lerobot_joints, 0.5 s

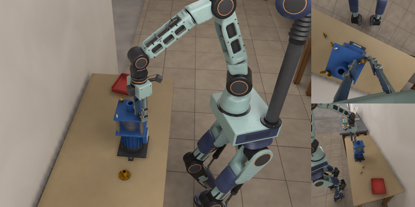R joints 26 15 29 109 -9 58 168, 460 -5 274, 0 -1 -100, -34 94 0, 40. Torso joints 357. Base. Camera 649 969 1212, -19 -72 -66, -97 25 0
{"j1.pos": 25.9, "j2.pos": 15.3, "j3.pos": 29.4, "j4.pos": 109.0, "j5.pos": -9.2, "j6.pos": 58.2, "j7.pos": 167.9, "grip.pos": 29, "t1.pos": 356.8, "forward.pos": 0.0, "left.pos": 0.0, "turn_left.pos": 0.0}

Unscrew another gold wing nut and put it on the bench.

{"j1.pos": 27.2, "j2.pos": 15.4, "j3.pos": 31.1, "j4.pos": 109.1, "j5.pos": -9.8, "j6.pos": 58.2, "j7.pos": 155.5, "grip.pos": 21, "t1.pos": 356.8, "forward.pos": 0.0, "left.pos": 0.2, "turn_left.pos": 0.0}
